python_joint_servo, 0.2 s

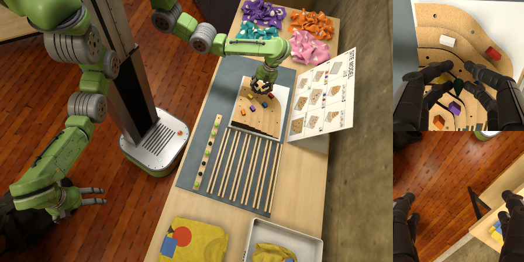R joints 62 -22 94 44 111 158 -9, 268 -549 222, 0 0 -100, 54 84 0, 126, tips 18 -74 147, 18 74 147, -18 74 147, -18 -74 147. L joints 12 2 55 51 54 -138 -123, 535 293 115, -1 -2 -100, 96 28 -2, 15, tips 19 15 146, 18 -15 147, -18 -15 147, -18 16 147. Torso joints 777. Base. Camera 638 -431 1028, -23 36 -90, 83 55 1
right.servo_j([1.083, -0.383, 1.647, 0.769, 1.938, 2.760, -0.149])
right.gripper.move(0.126)
right.move_thumb(0.018, -0.074, 0.147)
right.move_index(0.018, 0.074, 0.147)
right.move_middle(-0.018, 0.074, 0.147)
right.move_ring(-0.018, -0.074, 0.147)
left.servo_j([0.217, 0.029, 0.957, 0.883, 0.934, -2.411, -2.154])
left.gripper.move(0.015)
left.move_thumb(0.019, 0.015, 0.146)
left.move_index(0.018, -0.015, 0.147)
left.move_middle(-0.018, -0.015, 0.147)
left.move_ring(-0.018, 0.016, 0.147)
torso.move(0.777)
base.move(0.000, 0.000, 0.000)

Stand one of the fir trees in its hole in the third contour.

right.servo_j([1.084, -0.383, 1.647, 0.769, 1.939, 2.759, -0.149])
left.servo_j([0.226, 0.050, 0.892, 0.903, 0.885, -2.342, -2.220])
left.move_thumb(0.019, 0.016, 0.146)
left.move_middle(-0.018, -0.014, 0.147)
left.move_ring(-0.018, 0.014, 0.146)
